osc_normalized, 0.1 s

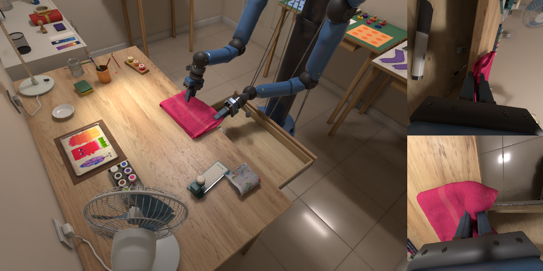R 620 -104 780, 29 1 -96, -96 -1 -29, 17. L 575 83 761, 95 1 -31, 31 0 95, 12. Base. Camera 1182 718 1656, -41 -50 -76, -81 59 5

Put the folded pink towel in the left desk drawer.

[0.000, 0.000, 0.000, 0.000, 0.000, 0.000, 0.74, 0.001, 0.001, 0.005, 0.000, 0.000, 0.000, 0.81, 0.000, 0.000, 0.000]
